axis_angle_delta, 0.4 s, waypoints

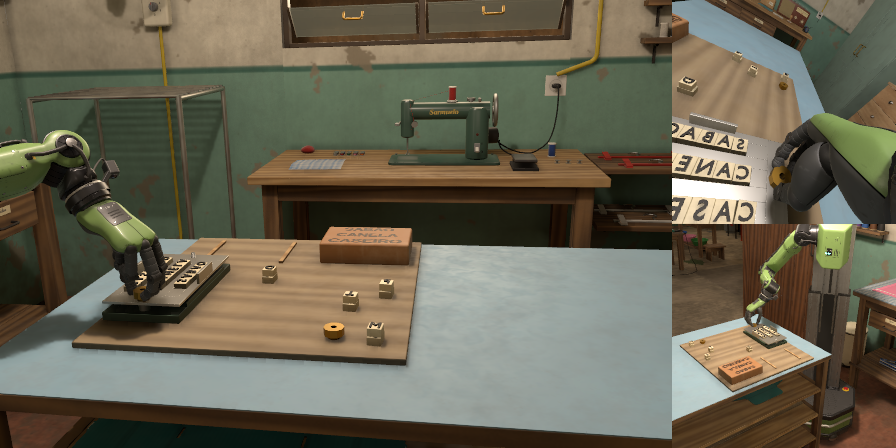R 344 -378 59, 7 4 -100, 48 -88 0, 16, tips 11 30 124, 27 60 125, 4 63 125, -10 43 56. Base. Camera 149 -1314 407, 48 84 -27, 86 -50 -3

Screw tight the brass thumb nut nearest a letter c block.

position: 0.0 0.0 0.0; rotation: 0.34 -0.44 -0.83 0.5; gripper: 2.2; thumb: 0.0 -0.4 0.0; index: 0.0 0.3 0.0; middle: 0.0 0.4 0.0; ring: 0.0 0.0 0.0
